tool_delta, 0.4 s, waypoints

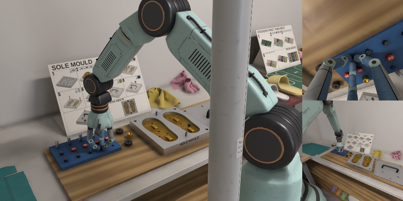R -163 614 869, -1 100 0, -90 -1 43, 8, tips 0 -12 147, 11 6 147, -11 6 147. Base. Camera 657, 1 44 90, 100 -3 0

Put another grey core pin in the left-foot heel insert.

R499499486500500500492t500508496i493496496m508495496 B500500500
